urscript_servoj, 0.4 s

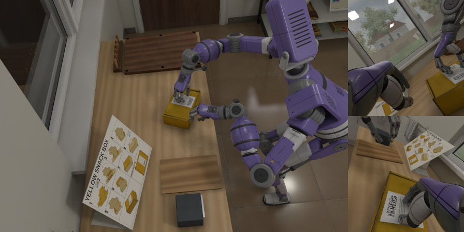R joints 91 41 -53 89 78 -70 -15, 585 -134 94, -6 1 -100, 61 79 -3, 35, tips 15 25 124, 21 69 126, 3 82 128, -12 69 121. L joints 79 43 -59 135 6 -77 62, 528 62 172, 51 -12 -85, -82 20 -53, 21, tips 15 -29 124, 21 -65 125, 4 -65 125, -13 -65 121. Torso joints 346. Base. Camera 537 999 1429, 6 -60 -80, -100 -1 -7
servoj([1.5920, 0.7132, -0.9328, 1.5470, 1.3607, -1.2225, -0.2591]) # right
rq_move(161) # right
set_thumb([0.015, 0.025, 0.124]) # right
set_index([0.021, 0.069, 0.126]) # right
set_middle([0.003, 0.082, 0.128]) # right
set_ring([-0.012, 0.069, 0.121]) # right
servoj([1.3860, 0.7497, -1.0291, 2.3619, 0.1062, -1.3387, 1.0807]) # left
rq_move(199) # left
set_thumb([0.015, -0.029, 0.124]) # left
set_index([0.021, -0.065, 0.125]) # left
set_middle([0.004, -0.065, 0.125]) # left
set_ring([-0.013, -0.065, 0.121]) # left
set_torso([0.346])
set_base([0.000, 0.000, 0.0000])

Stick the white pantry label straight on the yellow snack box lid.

servoj([1.5516, 0.7546, -0.9375, 1.6811, 1.3404, -1.2334, -0.1650]) # right
rq_move(170) # right
set_thumb([0.015, 0.025, 0.125]) # right
set_middle([0.005, 0.075, 0.128]) # right
servoj([1.3867, 0.7489, -1.0293, 2.3613, 0.1059, -1.3393, 1.0804]) # left
set_thumb([0.015, -0.029, 0.125]) # left
set_index([0.021, -0.064, 0.125]) # left
set_middle([0.004, -0.065, 0.126]) # left
set_ring([-0.013, -0.066, 0.122]) # left
set_base([0.000, 0.000, -0.0001])
